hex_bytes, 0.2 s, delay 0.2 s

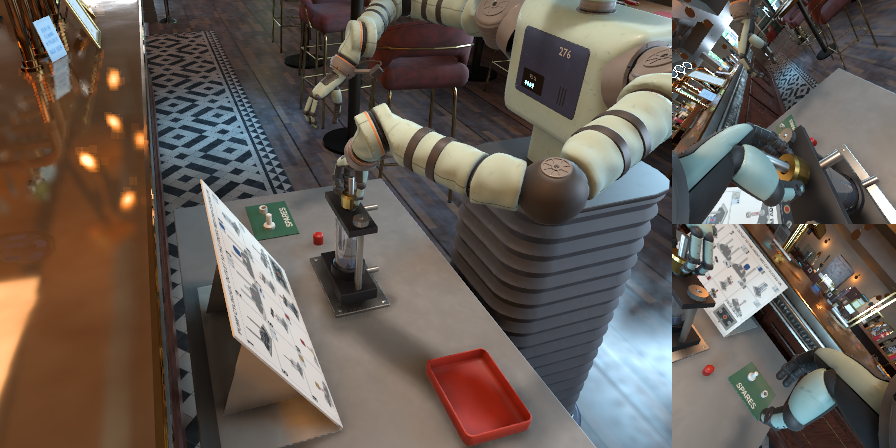R -20 487 1147, 0 100 0, -89 0 -47, 38, tips 13 14 105, 20 65 105, 6 65 106. L 36 527 873, 1 100 -1, 52 -1 -85, 28, tips 12 -19 104, 21 -59 105, 5 -60 105. Base. Camera 750, 1 56 83, 100 -1 0

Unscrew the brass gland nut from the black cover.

8008008008008008008438008008008008008008008008008077F88097FC8112F9D5D80C8037FE7F48137FD800800800800800800
